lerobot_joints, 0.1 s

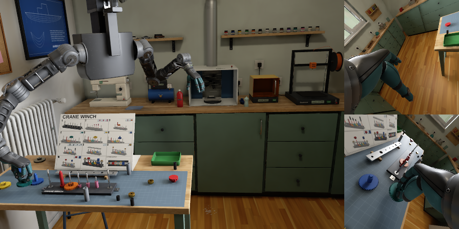R joints -23 59 13 67 107 -66 -96, 322 -617 72, -1 -1 -100, 62 78 -1, 11, tips 15 32 124, 24 58 125, 7 59 125, -10 41 59. L joints -39 28 50 144 56 -82 -1, 303 438 309, 0 0 -100, -100 0 0, 96, tips 15 12 123, 21 -106 124, 4 -106 125, -13 -107 122. Torso joints 522. Base. Camera 1612 -774 660, -76 59 -28, 63 78 -5
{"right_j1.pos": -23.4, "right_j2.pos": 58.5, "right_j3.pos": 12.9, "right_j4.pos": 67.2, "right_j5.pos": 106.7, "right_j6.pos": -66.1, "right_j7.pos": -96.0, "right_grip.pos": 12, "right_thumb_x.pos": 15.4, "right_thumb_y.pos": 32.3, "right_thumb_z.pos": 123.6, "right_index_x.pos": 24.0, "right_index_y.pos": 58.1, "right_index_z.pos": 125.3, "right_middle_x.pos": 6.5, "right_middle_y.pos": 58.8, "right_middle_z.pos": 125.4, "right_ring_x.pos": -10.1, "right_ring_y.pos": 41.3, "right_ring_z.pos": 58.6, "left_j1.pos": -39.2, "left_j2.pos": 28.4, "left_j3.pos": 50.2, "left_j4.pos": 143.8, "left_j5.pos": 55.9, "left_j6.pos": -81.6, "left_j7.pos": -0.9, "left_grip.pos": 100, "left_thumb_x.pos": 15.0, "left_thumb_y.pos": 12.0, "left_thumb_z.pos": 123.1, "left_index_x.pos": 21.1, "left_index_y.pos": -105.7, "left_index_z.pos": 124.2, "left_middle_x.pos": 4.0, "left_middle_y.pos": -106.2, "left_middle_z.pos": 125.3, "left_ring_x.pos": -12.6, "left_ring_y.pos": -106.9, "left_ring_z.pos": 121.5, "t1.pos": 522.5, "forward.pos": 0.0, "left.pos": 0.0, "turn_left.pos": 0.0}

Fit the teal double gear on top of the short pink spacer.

{"right_j1.pos": -34.9, "right_j2.pos": 59.6, "right_j3.pos": 22.0, "right_j4.pos": 81.0, "right_j5.pos": 105.4, "right_j6.pos": -58.4, "right_j7.pos": -79.5, "right_grip.pos": 0, "right_thumb_x.pos": 16.2, "right_thumb_y.pos": 43.9, "right_thumb_z.pos": 120.0, "right_index_x.pos": 22.6, "right_index_y.pos": 51.6, "right_index_z.pos": 123.0, "right_middle_x.pos": 6.1, "right_middle_y.pos": 52.8, "right_middle_z.pos": 122.3, "right_ring_x.pos": -10.1, "right_ring_y.pos": 41.6, "right_ring_z.pos": 56.5, "left_j1.pos": -39.1, "left_j2.pos": 28.4, "left_j3.pos": 50.1, "left_j4.pos": 143.8, "left_j5.pos": 55.9, "left_j6.pos": -81.6, "left_j7.pos": -0.8, "left_grip.pos": 100, "left_thumb_x.pos": 15.0, "left_thumb_y.pos": 12.0, "left_thumb_z.pos": 123.1, "left_index_x.pos": 21.1, "left_index_y.pos": -105.7, "left_index_z.pos": 124.2, "left_middle_x.pos": 4.0, "left_middle_y.pos": -106.2, "left_middle_z.pos": 125.3, "left_ring_x.pos": -12.6, "left_ring_y.pos": -106.9, "left_ring_z.pos": 121.5, "t1.pos": 522.5, "forward.pos": 0.2, "left.pos": 0.1, "turn_left.pos": 0.0}
